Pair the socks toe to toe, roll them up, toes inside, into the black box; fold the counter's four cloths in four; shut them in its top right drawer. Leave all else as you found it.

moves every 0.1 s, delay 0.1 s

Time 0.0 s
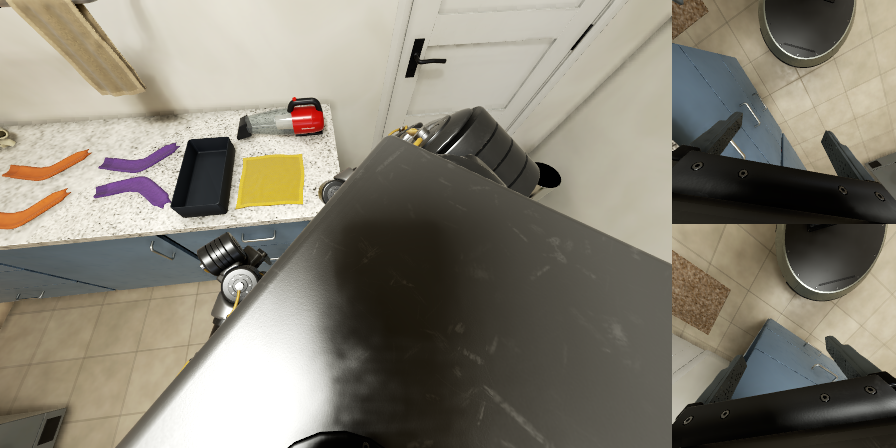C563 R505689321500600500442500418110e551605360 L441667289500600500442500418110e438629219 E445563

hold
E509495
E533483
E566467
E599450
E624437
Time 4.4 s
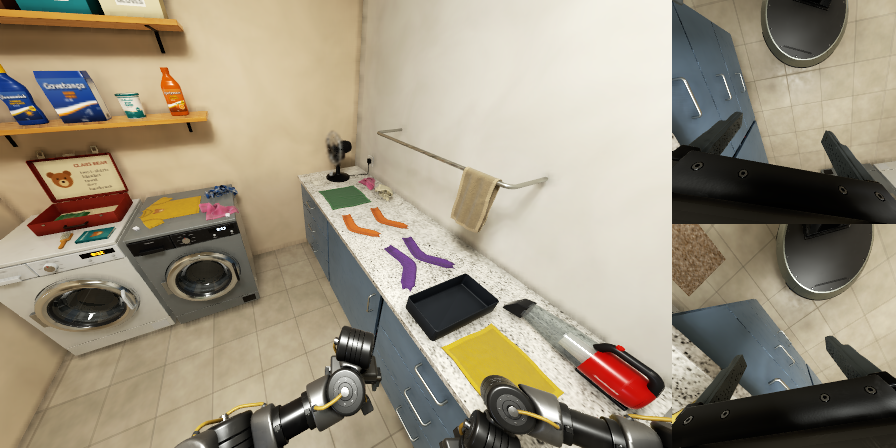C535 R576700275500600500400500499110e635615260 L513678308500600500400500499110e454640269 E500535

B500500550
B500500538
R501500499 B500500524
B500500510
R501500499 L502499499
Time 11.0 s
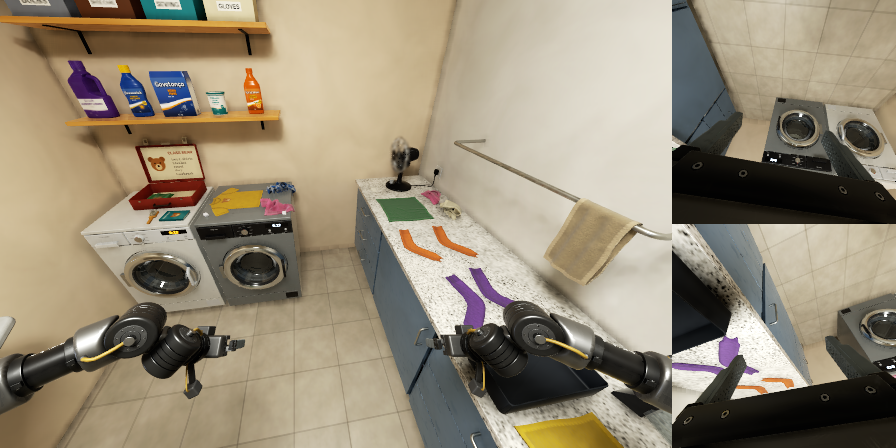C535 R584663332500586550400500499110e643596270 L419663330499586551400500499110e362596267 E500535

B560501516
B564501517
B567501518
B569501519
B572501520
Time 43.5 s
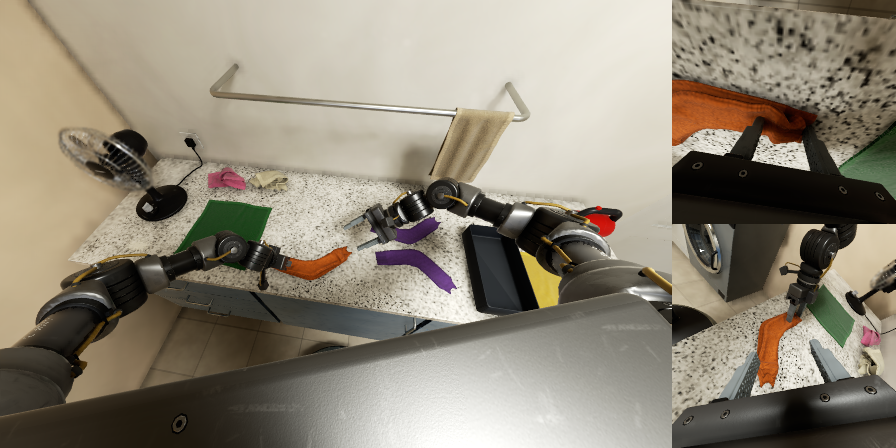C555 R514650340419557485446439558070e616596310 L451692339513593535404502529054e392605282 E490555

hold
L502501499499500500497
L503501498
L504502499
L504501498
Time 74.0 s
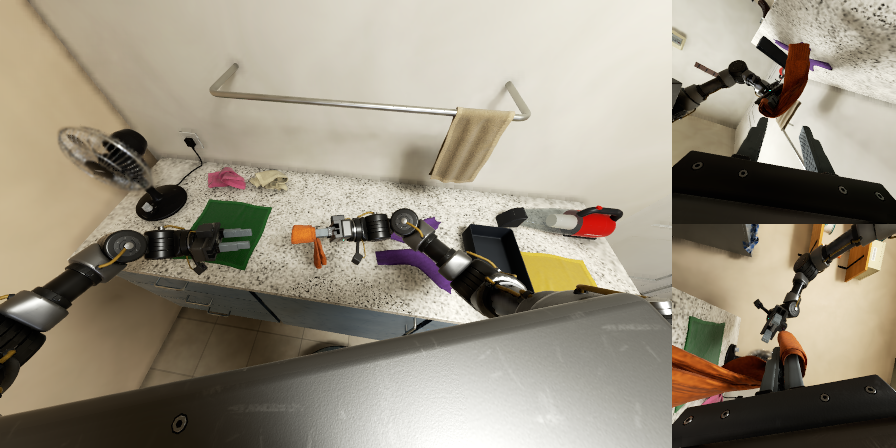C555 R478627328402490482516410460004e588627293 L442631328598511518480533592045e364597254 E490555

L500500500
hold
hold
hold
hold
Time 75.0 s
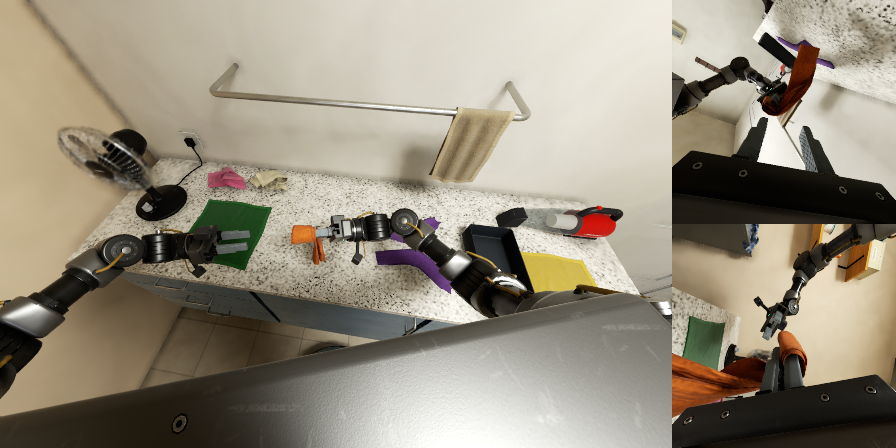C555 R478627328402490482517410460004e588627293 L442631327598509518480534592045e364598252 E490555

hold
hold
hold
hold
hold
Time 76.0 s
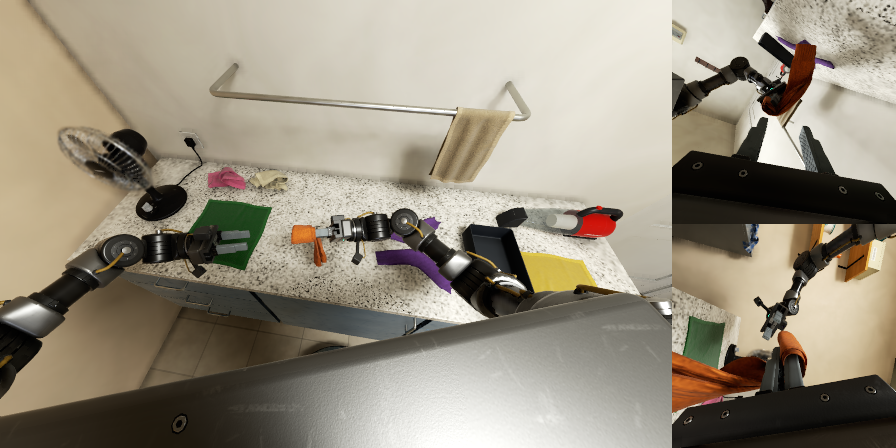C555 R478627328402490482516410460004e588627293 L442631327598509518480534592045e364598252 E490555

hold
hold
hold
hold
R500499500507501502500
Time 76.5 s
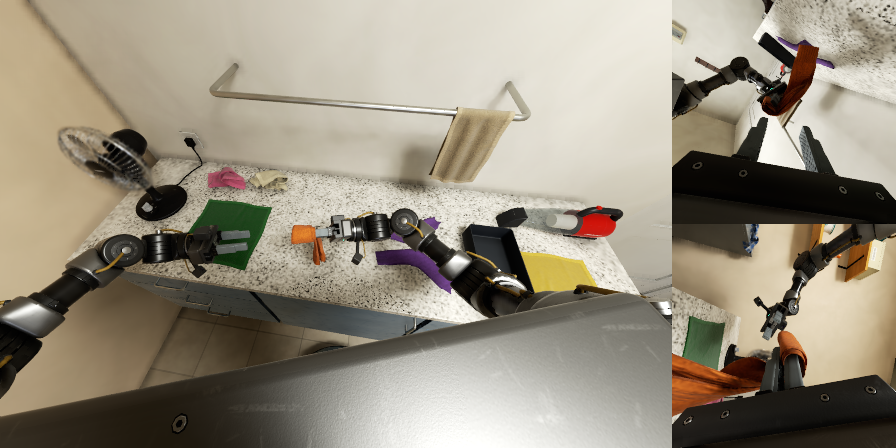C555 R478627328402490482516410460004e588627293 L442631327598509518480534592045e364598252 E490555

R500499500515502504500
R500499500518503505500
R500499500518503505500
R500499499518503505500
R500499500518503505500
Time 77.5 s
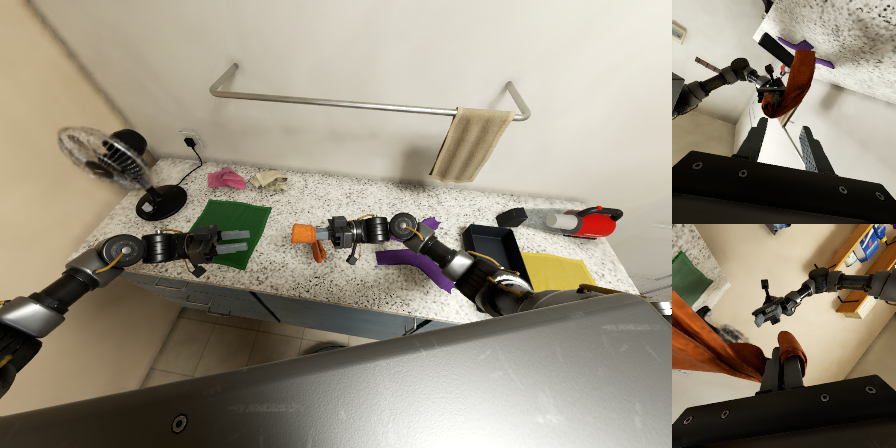C555 R478626328403485483522449417004e590625294 L442631327598509518480534592045e364598252 E490555

R500499499518503505500
R500499499518503505500
R500499500517503505500
R500499500517503504500
R500499500517504504500
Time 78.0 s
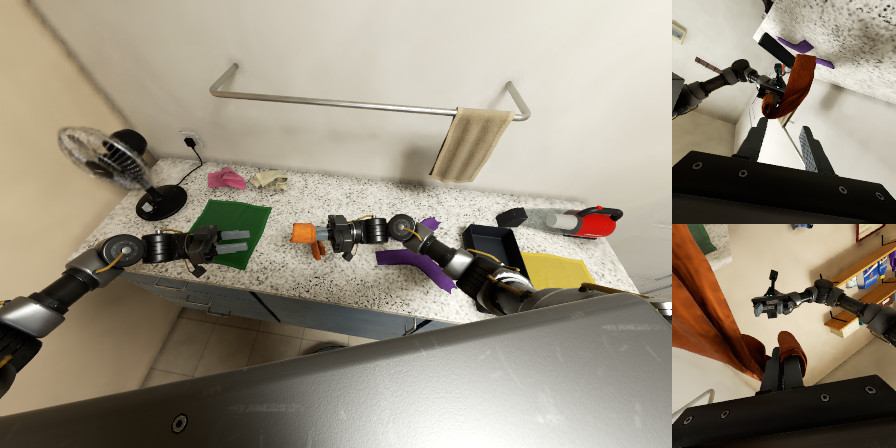C555 R478626328403481483521481404004e591625295 L442631327598509518480534592045e364598252 E490555

R500499500518504505500
R501499500518504505500
R501499500518505505500
R500499500517505504500
R500499500517504504500
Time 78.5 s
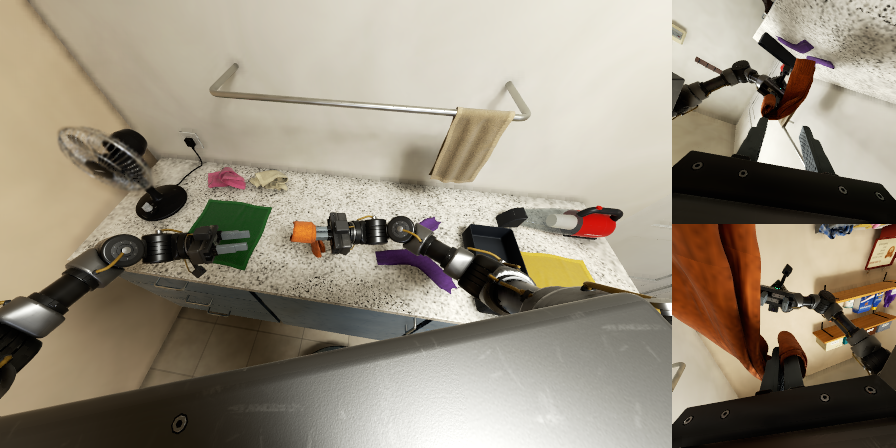C555 R478625328404478483514514402004e592624295 L442631327598509518480534592045e364598252 E490555

R500499500517504505500
R500499500518504505500
R500499500518504505500
R500499499517504505500
R500499500517505505500
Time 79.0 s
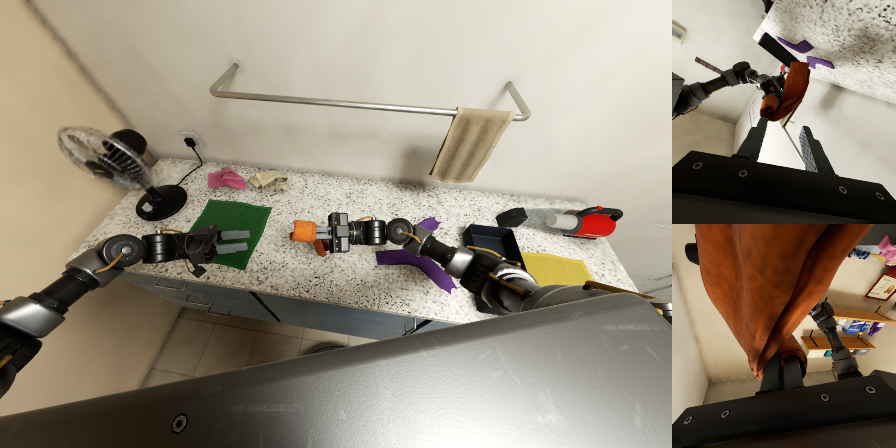C555 R478625328405475483504545411004e592623297 L442631327598509518480534592045e364598252 E490555

R500499500517505504500
R500499500516504504500
R500499499510502503500
R500500500504501501500
hold
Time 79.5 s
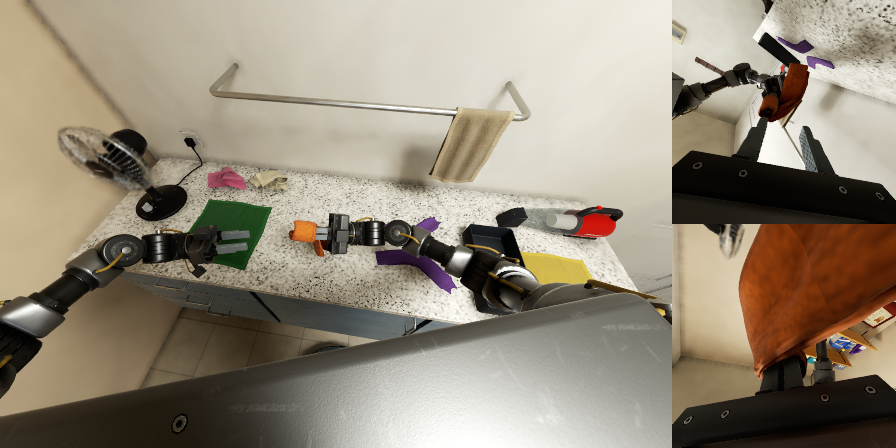C555 R478624328405473483494568427004e593622298 L442631327598509518480534592045e364598252 E490555

hold
hold
hold
hold
hold
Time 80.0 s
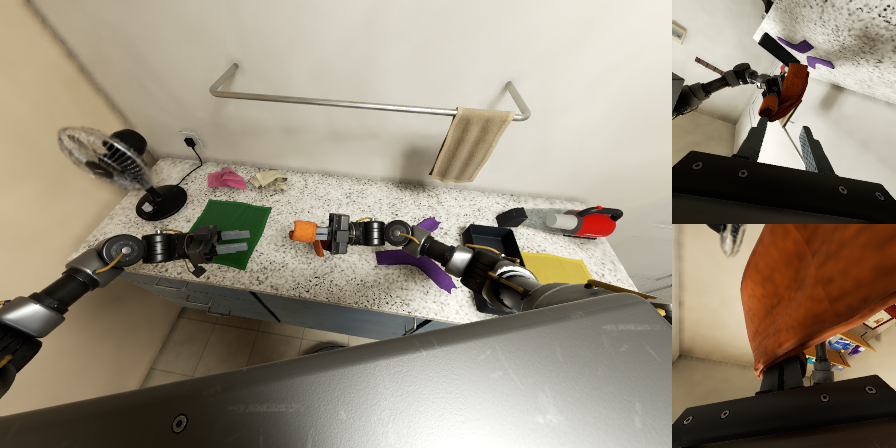C555 R478624328405473483494568427004e593622298 L442631327598509518480534592045e364598252 E490555

hold
hold
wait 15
R500500499508501500500
R501500499516503499500
R501500500519504499500
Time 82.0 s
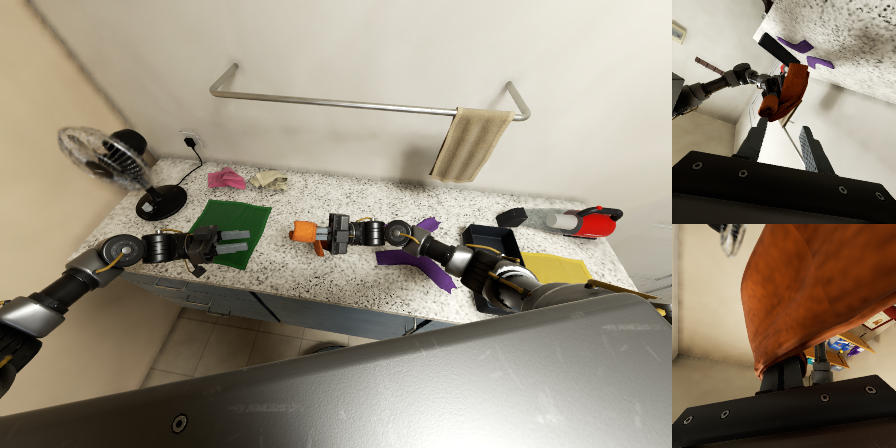C555 R478625328405473482493571430004e593621298 L442631327598509518480534592045e364598252 E490555

R500501500518503499500
R500500500518503500500
R500501500519504500500
R500500500519504499500e507490508
R500500500519503499500
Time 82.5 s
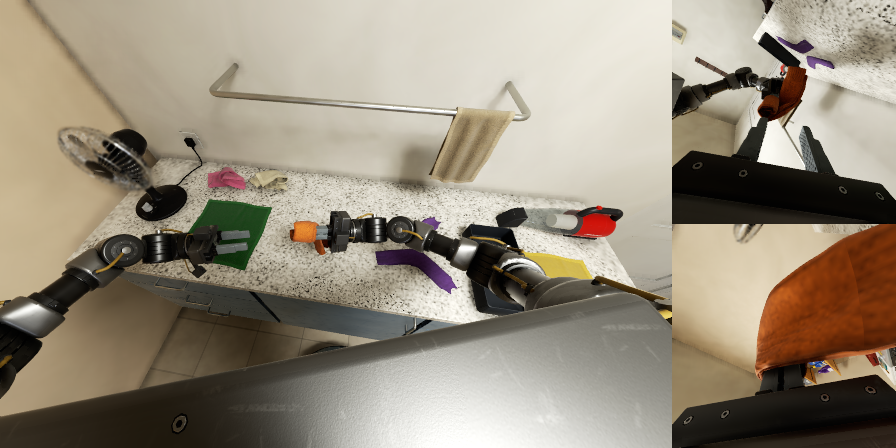C555 R478625328404481481490590458004e596618302 L442631327598509518480534592045e364598252 E490555

R500501500519503499500
R501501500519503499500
R500500500518504500500
R500500500518503500500
R500501499519502501500
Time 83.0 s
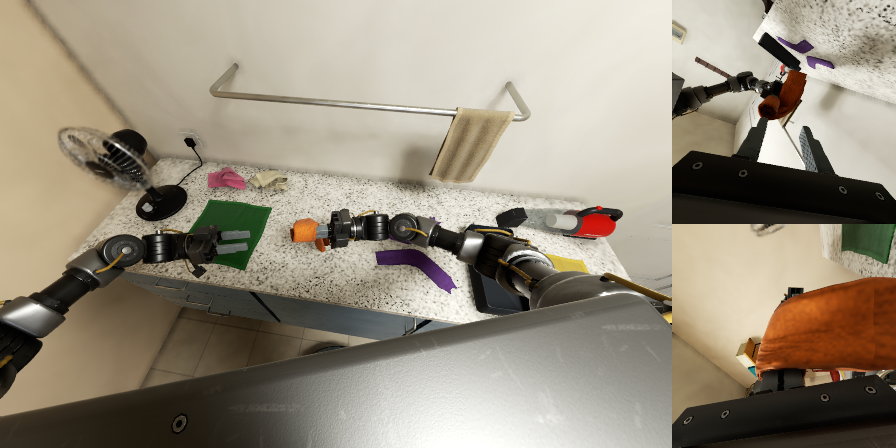C555 R478625328402488481490599492004e599614305 L442631327598509518480534592045e364598252 E490555

R501500500519502502500
R500500500519502502500
R500500500519501502500
R500500499518501502500
R500500500519501502500
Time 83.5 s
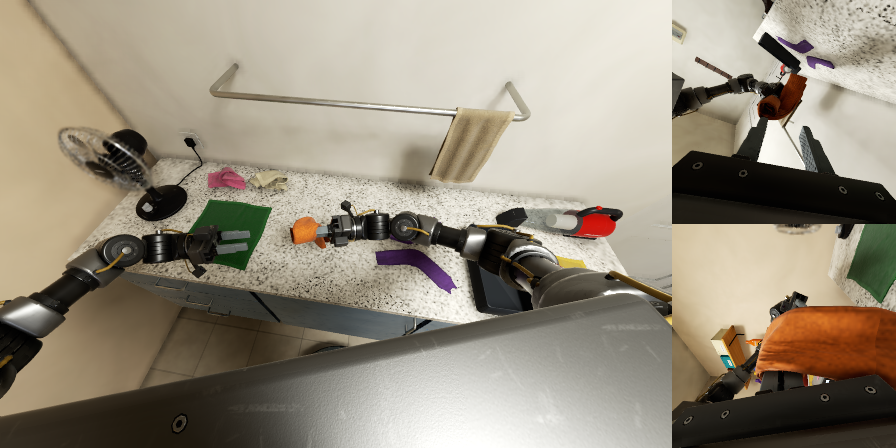C555 R478626328402492481487596527004e600611307 L442631327598509518480534592045e364598252 E490555

R500500500519501501500
R500500500518501501500
R500501500519502502500
R500501500519502502500
R500500500519501502500
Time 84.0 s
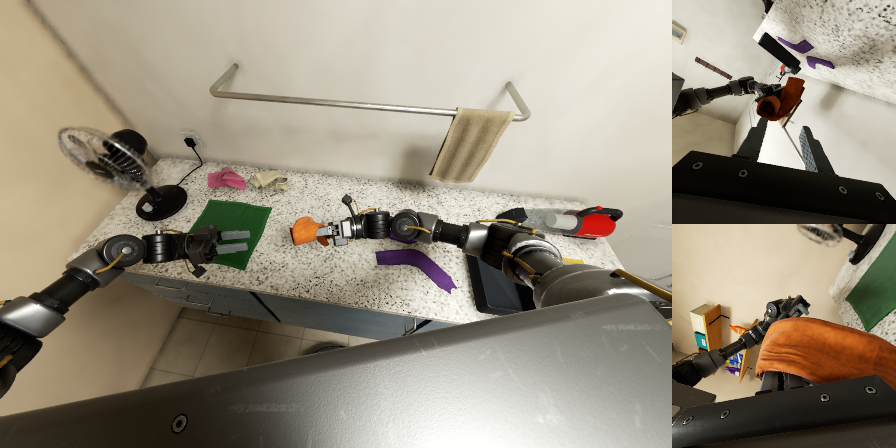C555 R478626328402495482485578561004e601608310 L442631327598509518480534592045e364598252 E490555

R500500500517501502500
R500500500511501501500
hold
hold
hold
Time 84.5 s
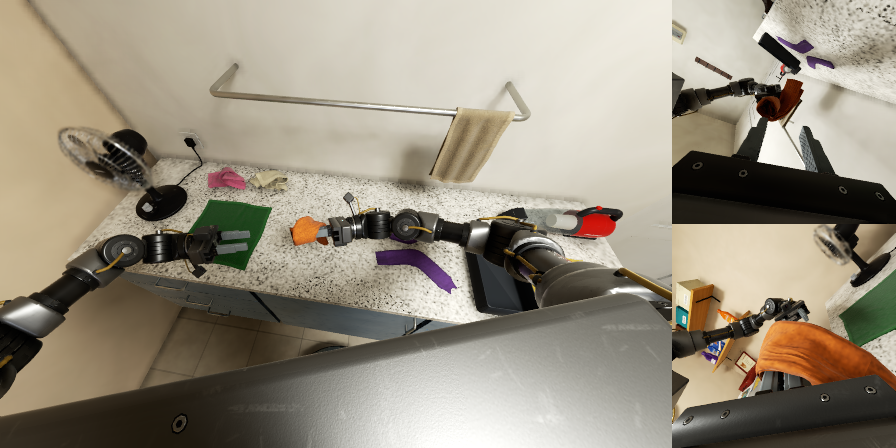C555 R478626328402497482485564575004e602607311 L442631327598509518480534592045e364598252 E490555

hold
hold
hold
hold
hold
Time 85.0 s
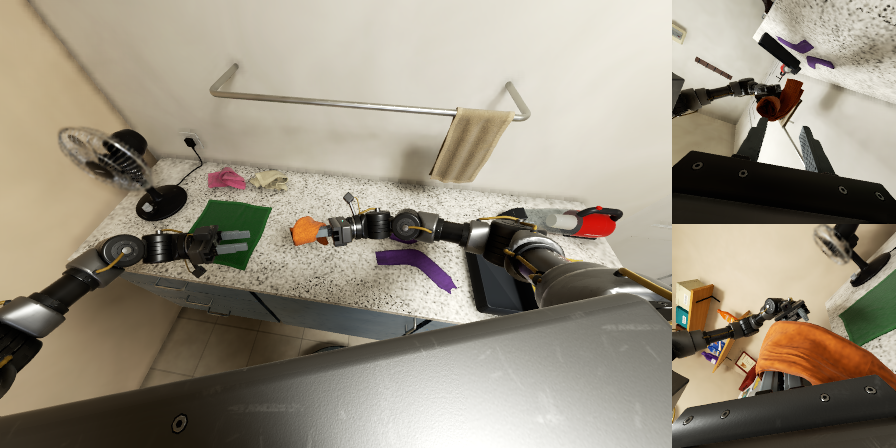C555 R478626328402497482485564575004e602607311 L442631327598509518480534592045e364598252 E490555

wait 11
R501501500505499495500
R500503500509499490500
R500504500511499488500
R500504499511499488500
R501504500510499488500
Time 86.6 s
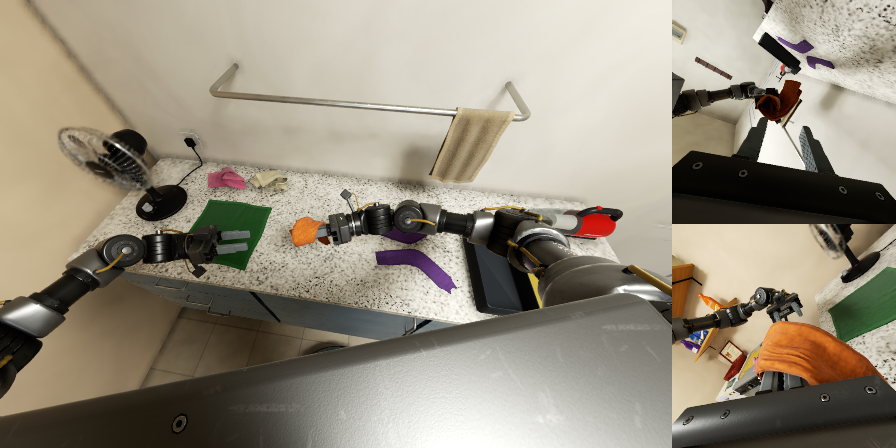C555 R478627328402512482492556582004e602602314 L442631327598509518480534592045e364598252 E490555

R501503501511499489500
R500502500513497493500
R500501499514496497500
R500501499514495499500
R500501500515495499500
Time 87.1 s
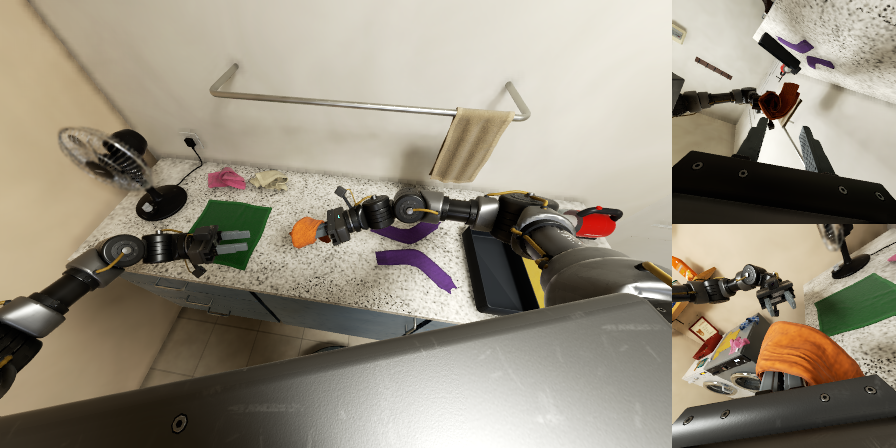C555 R478629328406529482494537593004e602595319 L442631327598509518480534592045e364598252 E490555

R500501500515494499500
R500501500515494499500
R500500500515495499500
R500501500515495499500
R500501500515495499500
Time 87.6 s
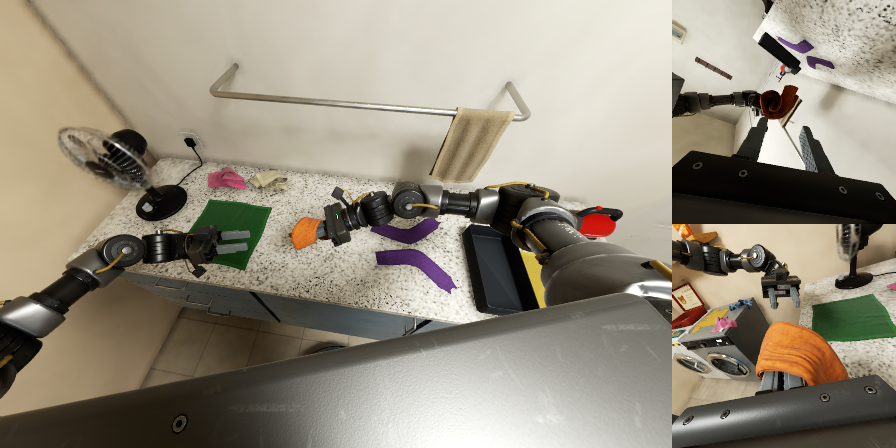C555 R478629328408535482485511598004e601591322 L442631327598509518480534592045e364598252 E490555

R500501500515495499500
R500500499515495500500
R500500500515495500500
R501501500509496499500
hold
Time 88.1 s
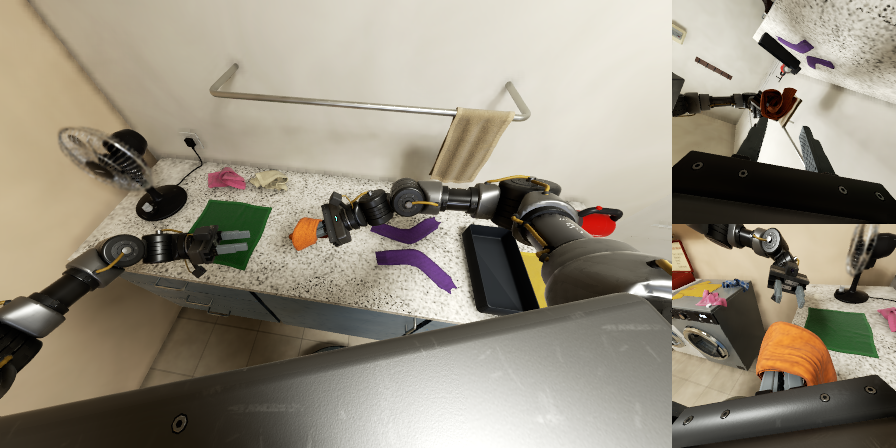C555 R478630328410541484476485596004e601588324 L442631327598509518480534592045e364598252 E490555

R500500500501500500500
hold
R500499500
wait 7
R500500500
hold
hold
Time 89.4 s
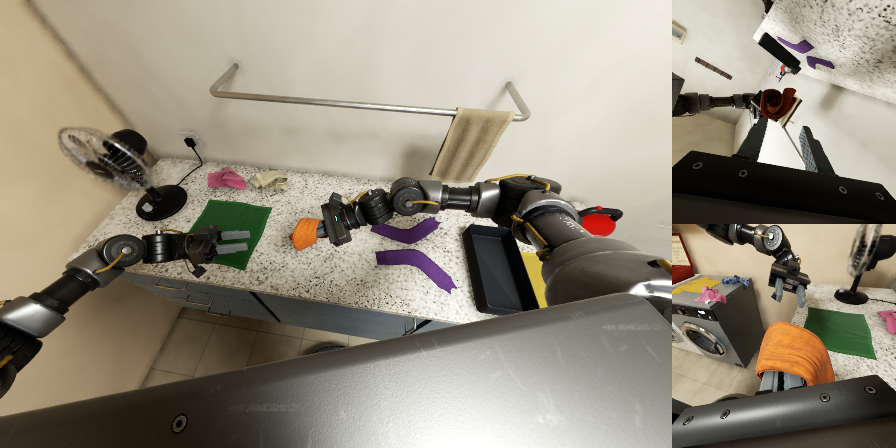C555 R478630328410541484475484596004e600587325 L442631327598509518480534592045e364598252 E490555

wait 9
R500500500506497501500
R500500500512495502500e500494503
R500500500514494503500
R501500500515493503500
R501500499515493502500
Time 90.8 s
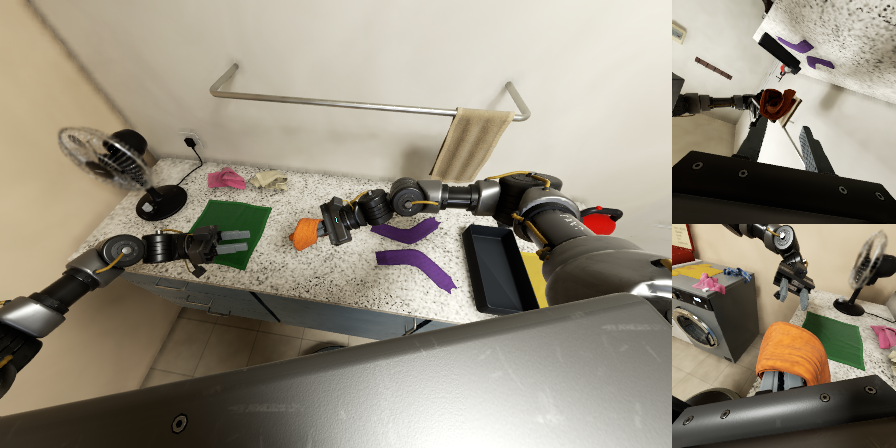C555 R478630328410541484469468590004e600586325 L442631327598509518480534592045e364598252 E490555

R500500499515493502500
R500500500515493503500
R500500500514494504500
R500500500514494504500
R500500499514494505500
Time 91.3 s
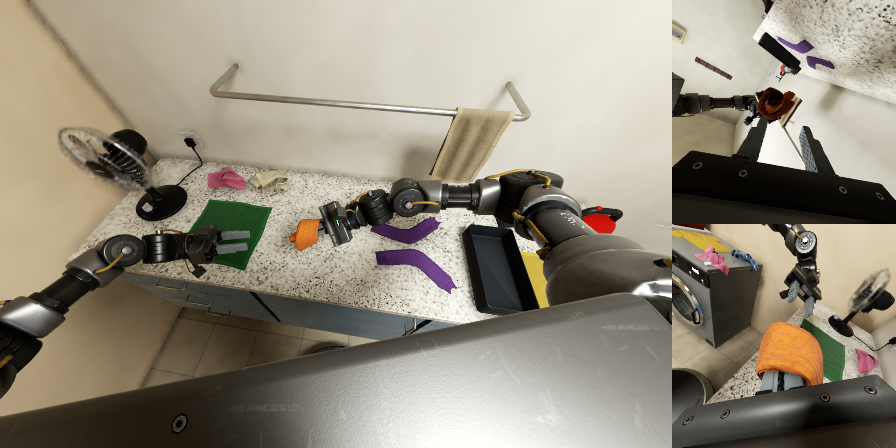C555 R478630328410540484462444573004e600585326 L442631327598509518480534592045e364598252 E490555

R500499500514494506500e501497501
R499499499514494505500e496481510
R499500500514494505500e486460521
R499500500513494505500e476449526
R501500501509496503500e480463518
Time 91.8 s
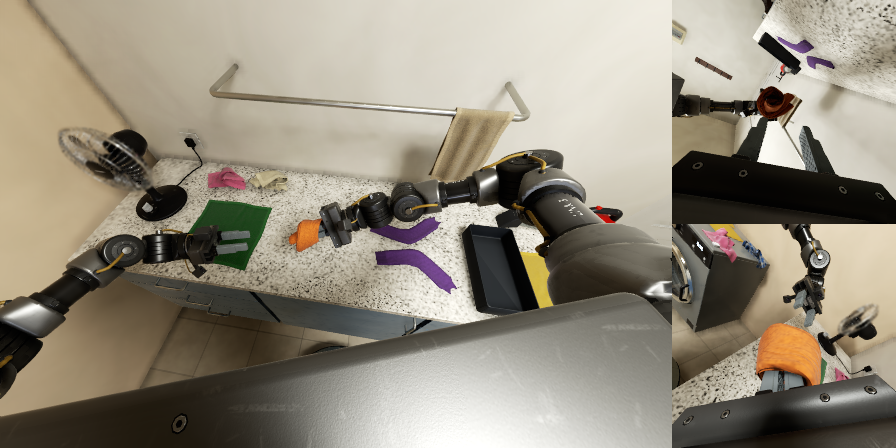C555 R478630328408535483461424552004e598577330 L442631327598509518480534592045e363598253 E490555

hold
hold
R502500499
hold
hold
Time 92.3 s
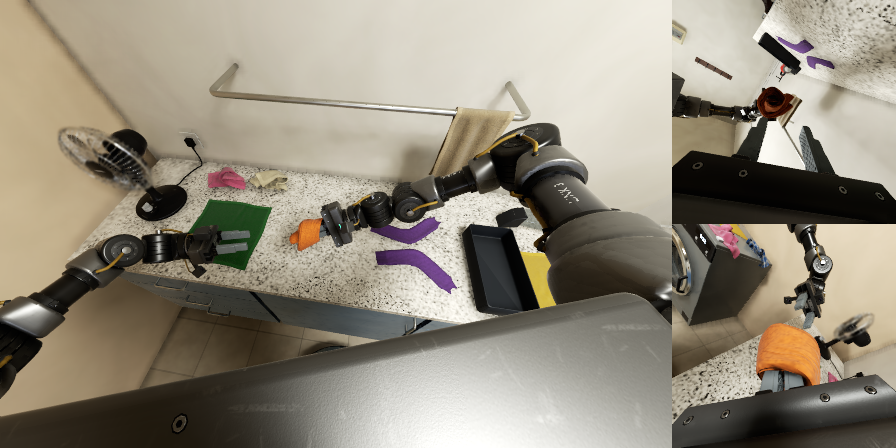C555 R478629328408535483462420546004e593567335 L442631327598509518480534592045e363598253 E490555

hold
hold
hold
hold
hold
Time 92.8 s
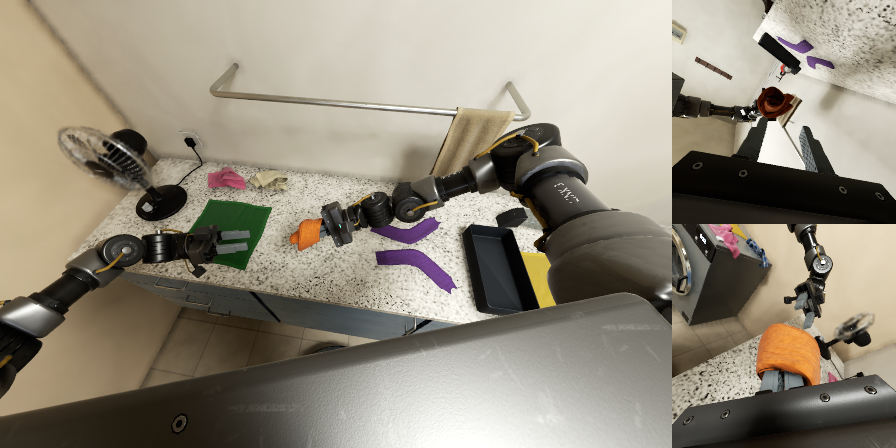C555 R478630328408535483462420547004e593567335 L442631327598509518480534592045e364598252 E490555

hold
hold
hold
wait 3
L501499500500500500540
L505497500501501503540
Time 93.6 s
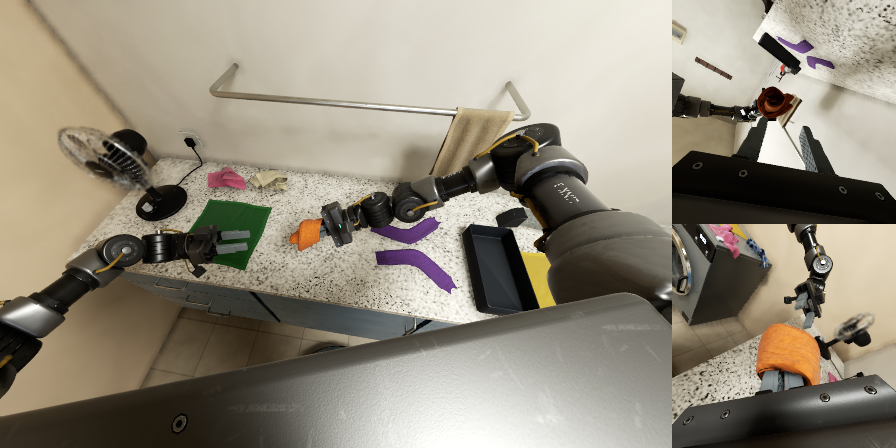C555 R478630328408535483462420547004e593567335 L442631327598509518480534592045e364598252 E490555

L510494500502502507540
L513492500503502509540
L513492500503502509540
L513492500502502509534
L514491501502502510500
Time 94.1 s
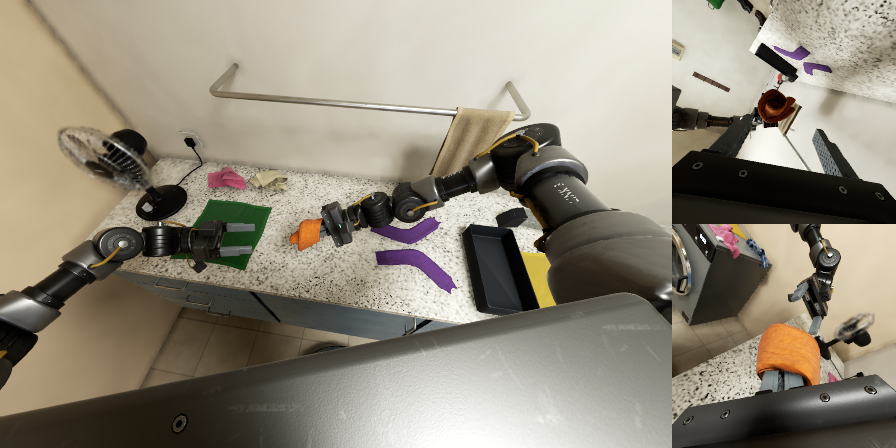C555 R478630328408535483462420547004e593567335 L447628327597520516479528594090e363595255 E490555

L515491500503502511500
L515490500503502511500
L516489501503502512500
L517489501503503513500
L518489500504503513500e504485522
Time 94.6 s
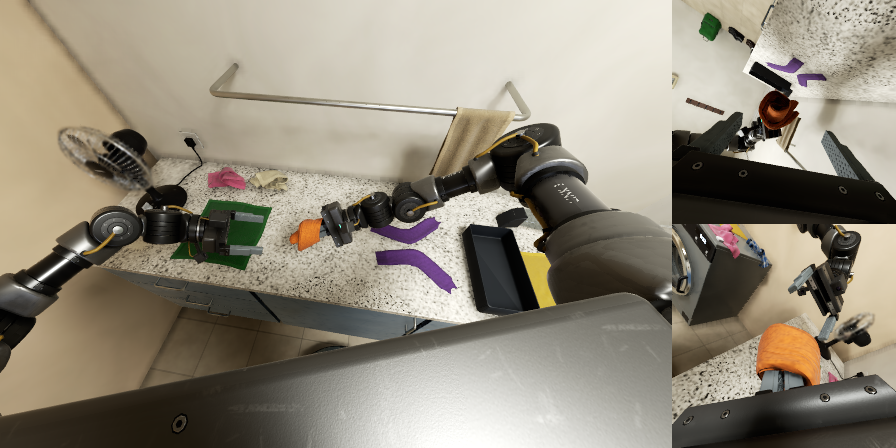C555 R478630328408535483462420547004e593567335 L454623327591538514477520595110e363590261 E490555

L519488500504503513500
L518487501503503513500
L518487501503503514500
L518487501504503515500
L519488501504503514500
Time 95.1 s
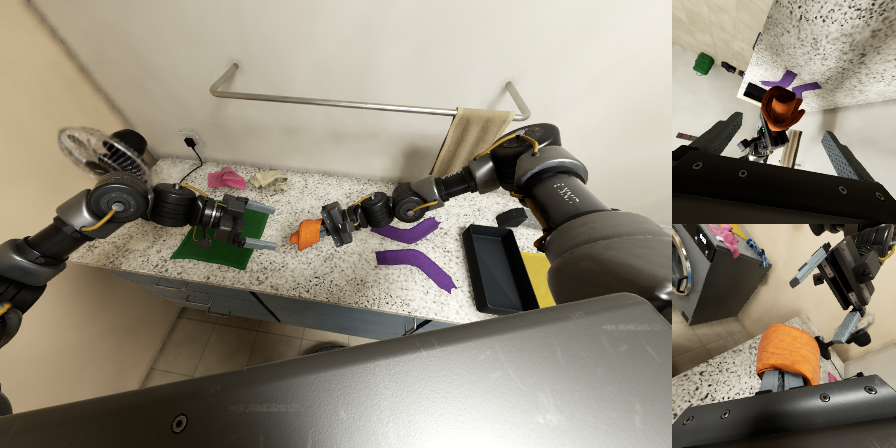C555 R478630328408535483462420547004e593567335 L464617328580558512479508597110e367583274 E490555

L519494502503502511500
L519503502502502508500
L519511502
L518516503
L517518503
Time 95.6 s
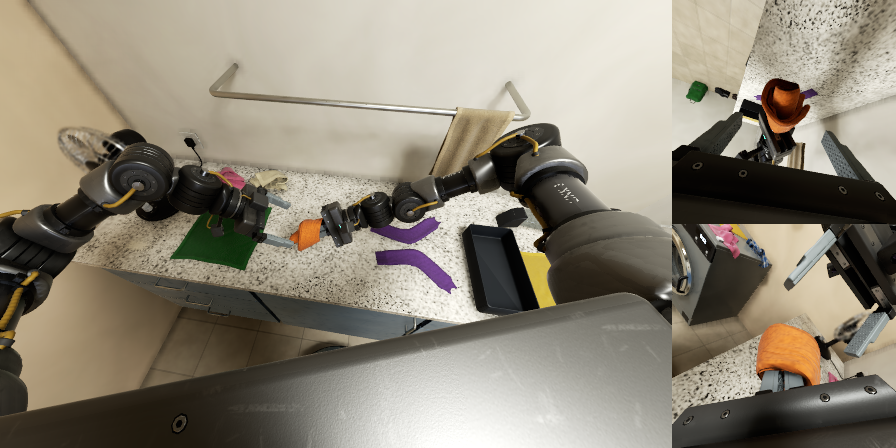C555 R478630328408535483462420547004e593567335 L474616329570571513482500598110e376578287 E490555

L517517502
L517517502
L516516502
L515515503
L514514502
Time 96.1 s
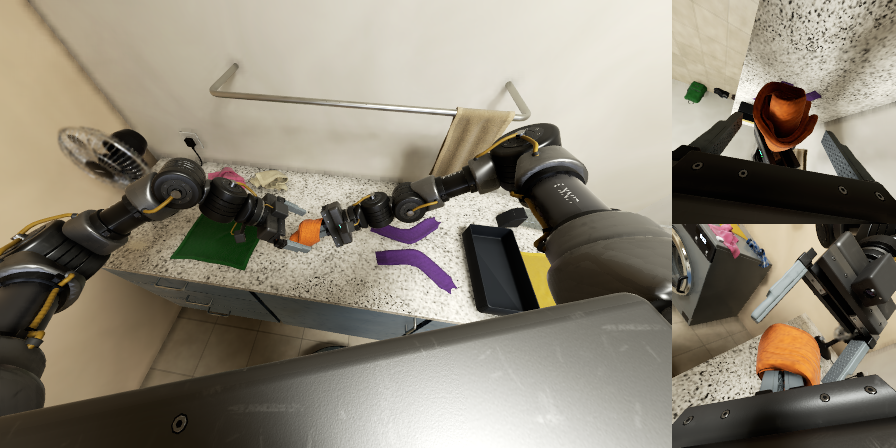C555 R478630328408535483462420547004e593567335 L483625330570571512482500598110e383585290 E490555

L513514502
L512512502
L507507501
L503502500
hold
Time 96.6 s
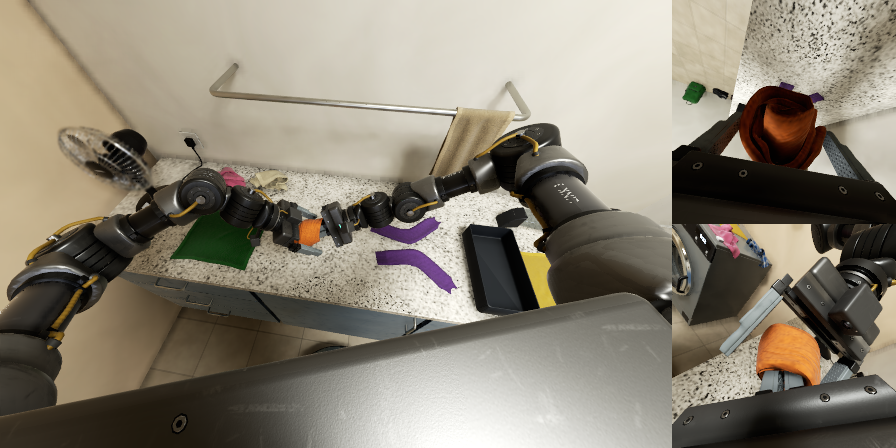C555 R478630328408535483462420547004e593567334 L489632332570571512482500598110e389589292 E490555

hold
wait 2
L500500500500500500497
hold
hold
L500500499500500500497
